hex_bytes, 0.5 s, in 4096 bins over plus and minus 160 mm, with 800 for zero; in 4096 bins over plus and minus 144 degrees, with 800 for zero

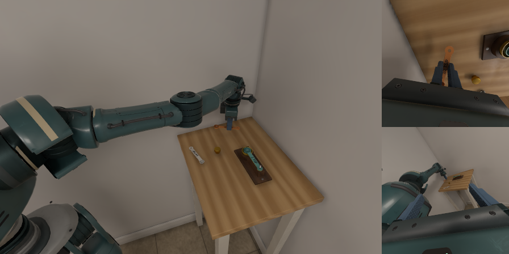R -347 266 -78, 63 12 77, 70 33 -63, 110. L 124 578 678, -4 100 0, -14 0 -99, 13. Base. Camera 631, -5 64 76, 100 8 0

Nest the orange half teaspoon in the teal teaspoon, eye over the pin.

800800800800800800000AA4D1D69B806827A49EF9800800800
